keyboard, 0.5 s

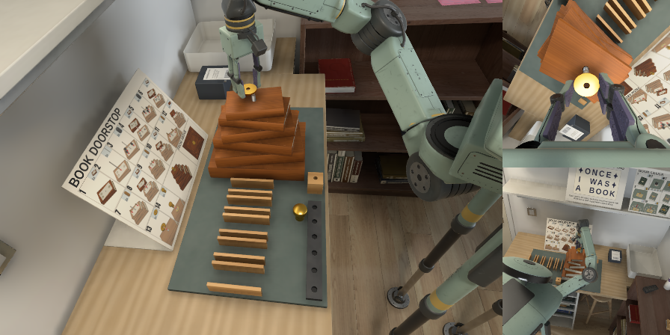R -53 447 659, 0 100 0, -85 0 -52, 41. Base. Camera 1570, -8 76 65, 100 10 0

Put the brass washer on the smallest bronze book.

> d10 f12 s14 x9
